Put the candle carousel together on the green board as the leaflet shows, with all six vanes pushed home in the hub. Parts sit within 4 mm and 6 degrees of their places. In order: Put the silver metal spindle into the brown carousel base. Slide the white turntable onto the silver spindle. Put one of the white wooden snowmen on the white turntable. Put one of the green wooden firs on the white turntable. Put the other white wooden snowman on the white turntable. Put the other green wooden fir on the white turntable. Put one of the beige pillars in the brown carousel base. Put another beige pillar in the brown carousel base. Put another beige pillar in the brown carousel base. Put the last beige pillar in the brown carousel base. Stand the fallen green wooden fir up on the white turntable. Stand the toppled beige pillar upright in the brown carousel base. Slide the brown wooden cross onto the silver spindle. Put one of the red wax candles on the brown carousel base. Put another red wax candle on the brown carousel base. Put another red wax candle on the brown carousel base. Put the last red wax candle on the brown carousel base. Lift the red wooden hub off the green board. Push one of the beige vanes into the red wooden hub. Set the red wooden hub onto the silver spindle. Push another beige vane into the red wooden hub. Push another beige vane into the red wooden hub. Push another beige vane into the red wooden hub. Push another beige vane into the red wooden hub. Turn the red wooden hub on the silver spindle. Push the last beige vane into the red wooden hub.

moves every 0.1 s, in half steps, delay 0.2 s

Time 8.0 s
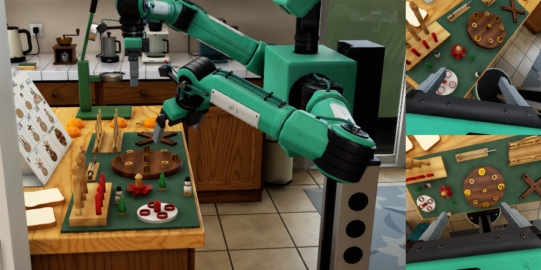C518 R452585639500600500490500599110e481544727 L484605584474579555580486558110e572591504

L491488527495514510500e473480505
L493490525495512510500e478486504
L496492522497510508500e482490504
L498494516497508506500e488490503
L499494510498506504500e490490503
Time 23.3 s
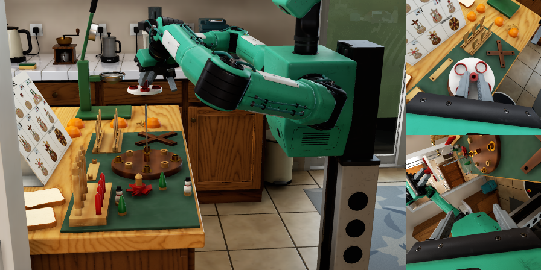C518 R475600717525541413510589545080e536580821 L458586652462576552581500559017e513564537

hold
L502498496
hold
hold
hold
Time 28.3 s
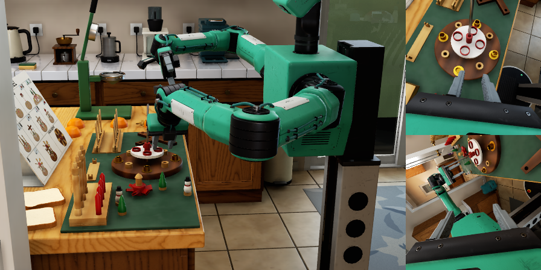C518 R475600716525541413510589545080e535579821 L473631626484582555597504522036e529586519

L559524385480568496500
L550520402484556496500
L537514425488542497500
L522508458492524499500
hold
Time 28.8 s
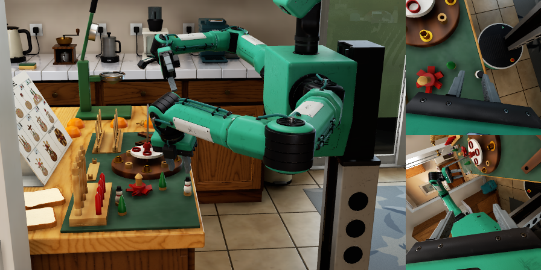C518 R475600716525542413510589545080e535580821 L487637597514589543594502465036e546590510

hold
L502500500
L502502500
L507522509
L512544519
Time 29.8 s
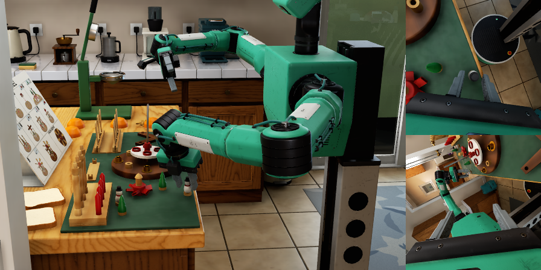C518 R475600716525542413510589545080e535580821 L491651600518590539591499459036e545592510

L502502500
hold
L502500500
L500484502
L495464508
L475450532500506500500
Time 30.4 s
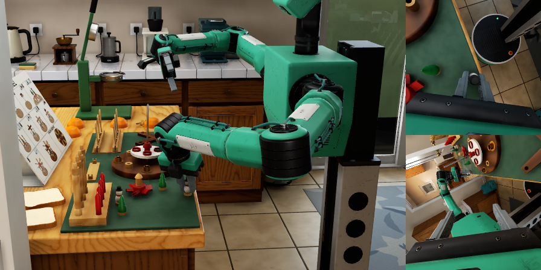C518 R475600716525542413510589545080e535580821 L492652600517591539591500459020e544593511

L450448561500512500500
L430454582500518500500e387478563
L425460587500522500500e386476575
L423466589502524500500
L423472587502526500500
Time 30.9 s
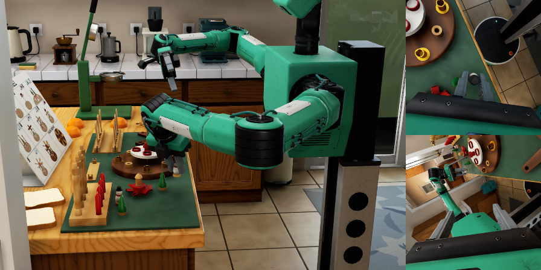C518 R475600716525542413510589545080e535580821 L481641612521591537587500451020e528589519

L423476587500528502500
L423480589500530502500e408492614
L423482591500532502500e418488623
L429486589500530502500e430494624
L457502570500520502500e453506594
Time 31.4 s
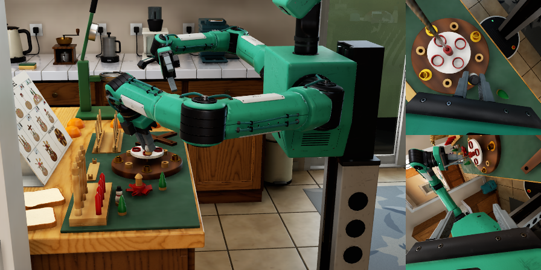C518 R475600716525542413510589545080e536580821 L460633636530590531572500430020e500586546

R504496496 L485514547502512502500e474512556
L502516520e487510527
hold
hold
hold
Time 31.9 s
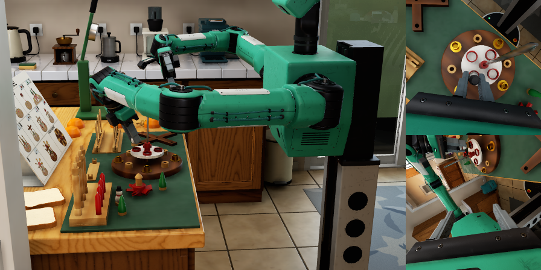C518 R475600716525541413510589545080e536579821 L449634653535590525558500419020e489586567

hold
L504502496500500502500
L507504495
L509506495500500502500
L506508497500500502500
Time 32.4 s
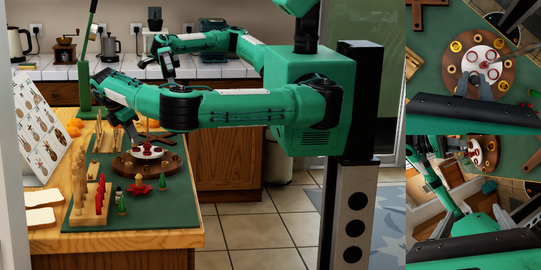C518 R475600716525541413510589545080e536579821 L449635653534591525559501419020e489586566

L504510498
L504510498
L502510498
hold
hold
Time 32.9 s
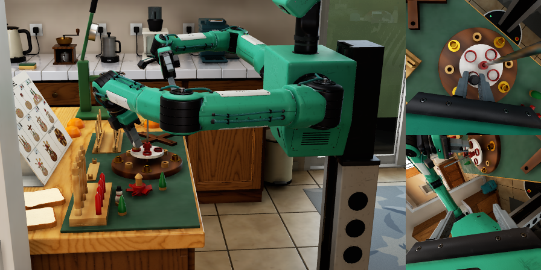C518 R475600716525541413510589545080e536579821 L450637653533591525559501419020e489588565

hold
L504498498500500502511
hold
hold
hold
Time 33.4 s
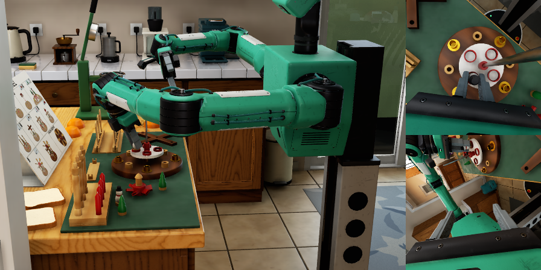C518 R475600716525541413510589545080e536579821 L450638653533591525559501419026e489588565

L496480496
L487442489500500498500
L484426474500496498505e504462498
L491446453500488500500
L499478428500478500500
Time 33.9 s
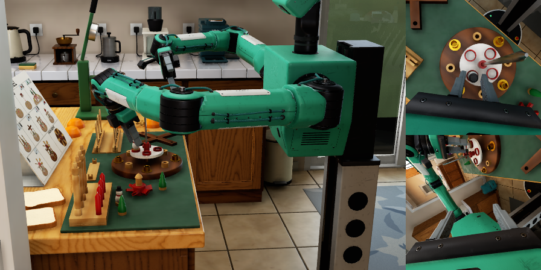C518 R475600716525541413510589545080e536579821 L449633652533591525559501419031e489586566

L506500402502468500500
L507514386502462500500e558510401
L508518380500460498500e564510406
L507516384500462498500e565512416
L505518388500462500500e566514424
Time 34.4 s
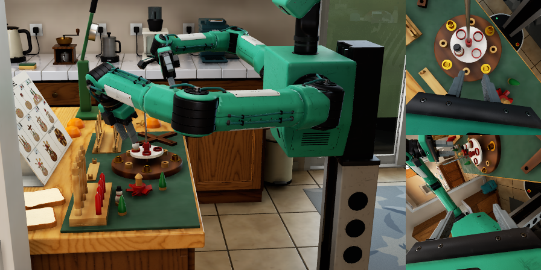C518 R475600716525541413510589545080e535580821 L448627631526591533576502435036e500583547

L501518384500462500500e569508430
L504516382500462500500
L503514384500462500500
L506516382500462498500e569514449
L506518382500462498500e569508454
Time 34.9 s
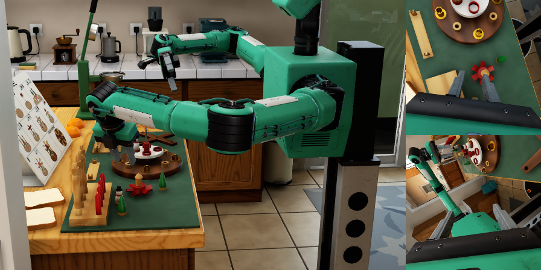C518 R475600716525541413510589545080e536580821 L448632599513590541594501467036e519586526

L505518386500462500500e564506462
L506516398500466500500e557506469
L506510420500474500500
L505504448500482500500
L502500480
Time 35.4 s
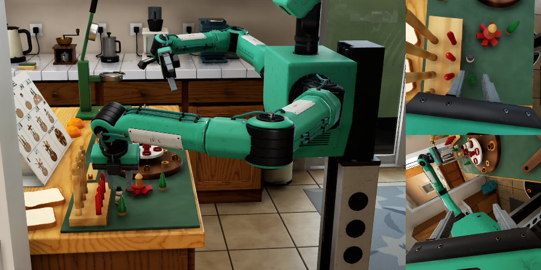C518 R475600716525542413510589545080e536580821 L449637568499590544600501502036e538589514

L500498496498498500500
L502498502
hold
L503510508
L504530520
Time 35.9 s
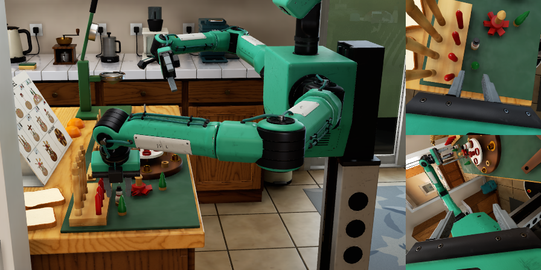C518 R475600716525542413510589545080e535580821 L449638562495590543599500510036e542589512

L505548531
L503554530
L502548524
L501530514
L501514506500500500474
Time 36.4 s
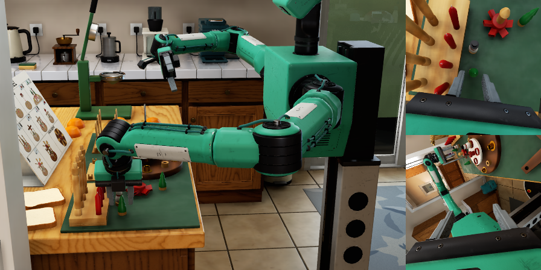C518 R475600716525542413510589545080e535580821 L450647567496590543599500510036e540592513

hold
hold
hold
L502490502
L502472502e498488500
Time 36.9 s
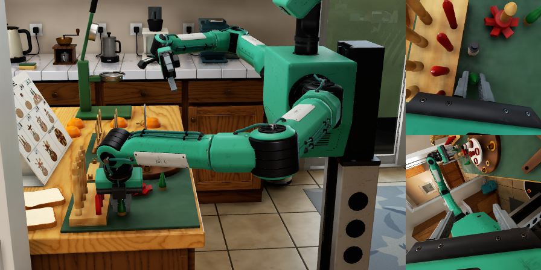C518 R475600716525542413510589545080e536580821 L450652569496590543599500510021e539594513

L508452517500498502500e500482500
L522438546500494502500e504478498
L531436575500490500500e498476502
L531438593502486500500e485476509
L524450605502486498500e475478514
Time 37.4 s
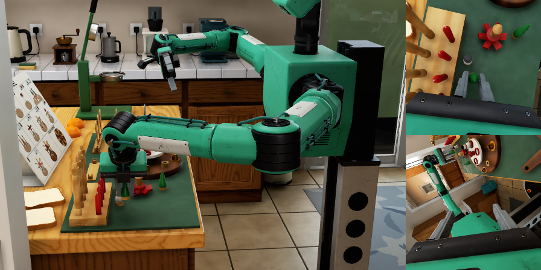C518 R475600716525542413510589545080e536579821 L452642576493590542599501513021e540591513

L515462614500486500500
L509474617500486500500
L504482619502484500500
L502486621502484500500e429478549
L502488619502486500500e428472555
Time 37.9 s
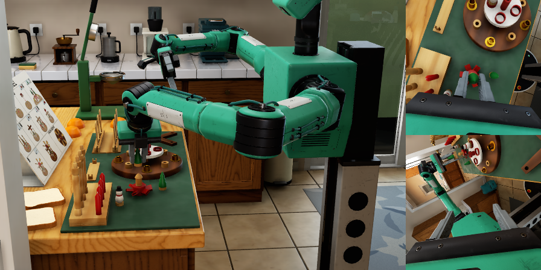C518 R475600716525542413510589545080e535580821 L457631606488590541596500527020e532585517

L506492621500488500500e425476563
L511500618500490500500e429480567
L512506600502492500500
L511520567
L509522533
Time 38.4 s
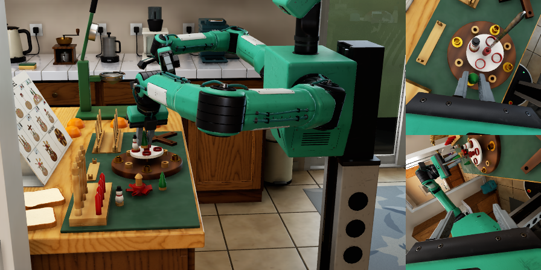C518 R475600716525541413510589545080e535580821 L458630639484591539592499538020e512578533

L507512511
hold
hold
hold
L500502498
L498506498
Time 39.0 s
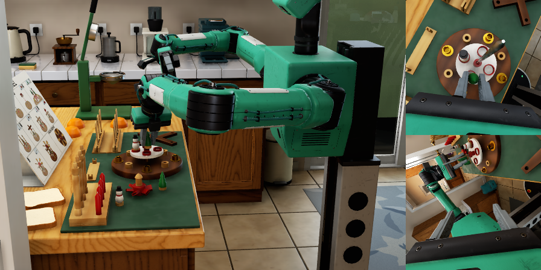C518 R475600716525542413510589545080e536580821 L459634646484590540592499539021e506579539

L498508498498500500500
L500508498
L500510498
L500510498
L502510498
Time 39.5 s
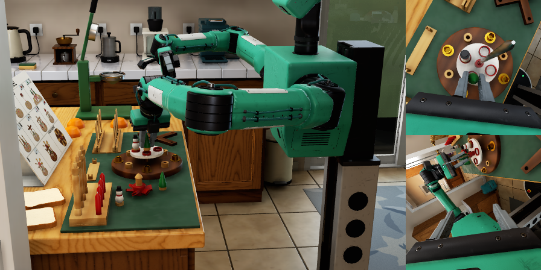C518 R475600716525541413510589545080e536580821 L458635645484591539592499539020e506579540

L502510498
L502508498
L502506498
hold
hold
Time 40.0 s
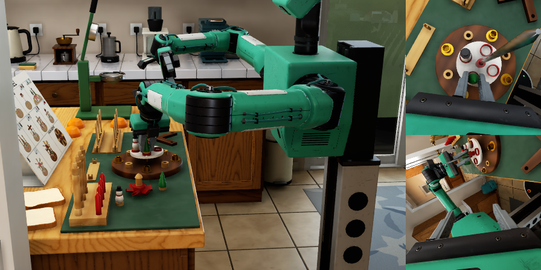C518 R475600716525541413510589545080e536580821 L458639645484591539592499539020e505581540

hold
L502498500500500500510
hold
hold
hold
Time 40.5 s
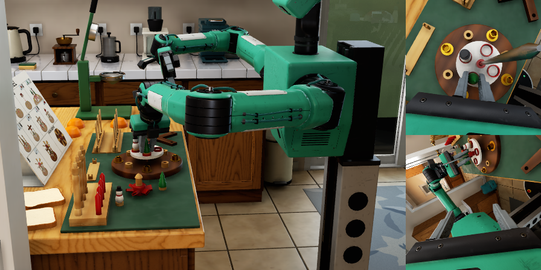C518 R475600716525541413510589545080e536580821 L458639645484591539592499539021e505581540

L505480492
L508442483e513472491
L507428467500492500505e526464476
L503450448500478500500e535472467
L497482427500462500500
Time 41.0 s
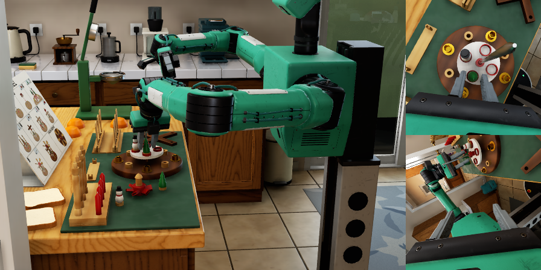C518 R475600716525541413510589545080e536580821 L458634644484591539592499539031e507578539

L491506409500446500500
L486518394500436500500
L485522390500434502500
L485522390500434502500e552506459
L486520392500434500500e546508466
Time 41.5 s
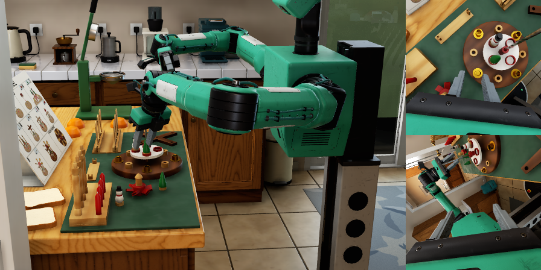C518 R475600716525541413510589545080e536580821 L457629623470591530569499572036e520575527

L486520392500436500500e541510472
L488522392500436500500e539510474
L491518403500442500500e530510481
L495514425500454500500e519508488
L499510452498470500500
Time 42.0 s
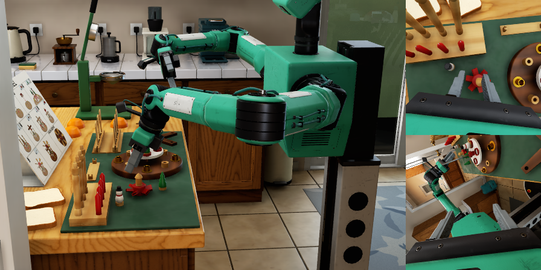C518 R475600716525541413510589545080e536580821 L452636594458590507514499599036e533578517

hold
L502500496
L502498500500500502500
hold
hold
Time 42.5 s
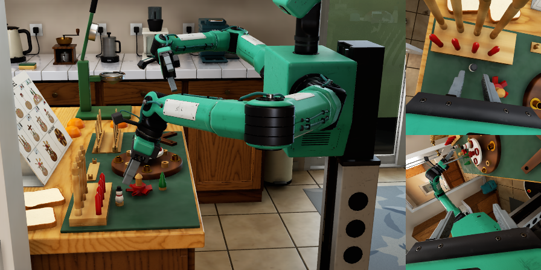C518 R475600716525542413510589545080e535580821 L451638582458591497490499600036e536579515

L494524499
L484548496
L478556496
L478552496
L486536499e483508508
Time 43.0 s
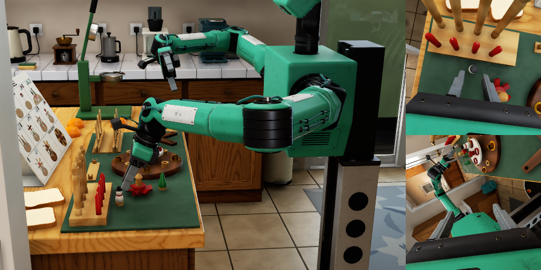C518 R475600716525542413510589545080e535580821 L449643582457590497490499599036e535582516

L494518499500500500474
hold
hold
hold
L500496500
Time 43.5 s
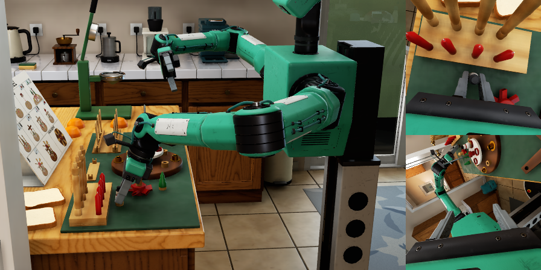C518 R475600716525542413510589545080e536579821 L446652582458590497490499599020e532584517

L502480500
L505460507
L517442534
L528430563
L534428582e465460529
L539432592e458456536
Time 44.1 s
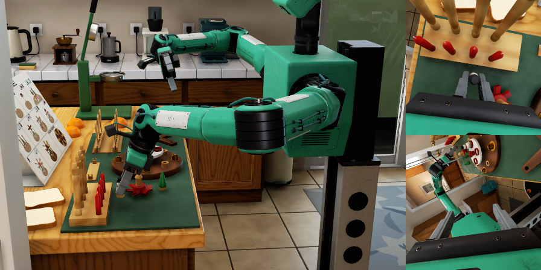C518 R475600716525542413510589545080e536579821 L447645585457590497490499599020e531581518

L542444603e450458543
L546460607e440466554
L546476609e435470564
L547488613e430474576
L543494615e427480585
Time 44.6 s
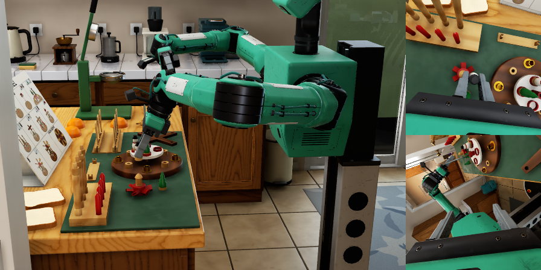C518 R475600716525542413510589545080e535580821 L457629610457590496490499599020e519571528

L537500616e428478595
L521510615502500498500
L505516609
L496524580
L494528546
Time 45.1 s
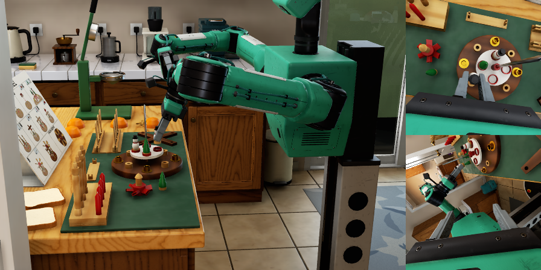C518 R475600716525541413510589545080e535580821 L467628642458591496490500599020e500564553

L496520518
hold
hold
hold
hold
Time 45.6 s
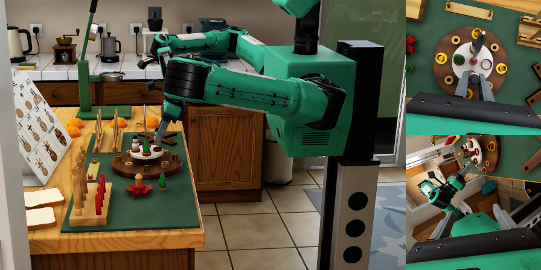C518 R475600716525542413510589545080e535579821 L465634654458591496490499599020e493568565

L502502496
L503508494502500500500
L503510492
L503510492502500498500e503502494
L502510496e500502498
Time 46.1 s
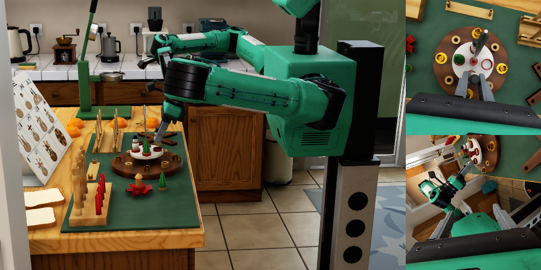C518 R475600716525541413510589545080e535580821 L465635654458591497490499599020e493568565

L502508498
L502508498
L502510498
L502506498
hold
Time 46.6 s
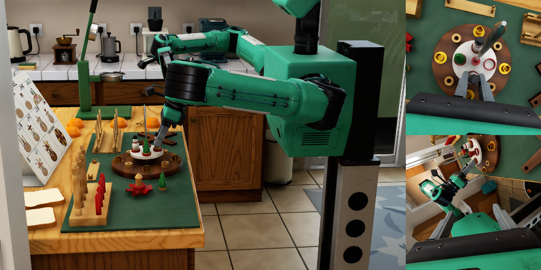C518 R475600716525541413510589545080e535580821 L465638653459591498490498599020e493569564

hold
hold
L502498498500500500511
hold
hold
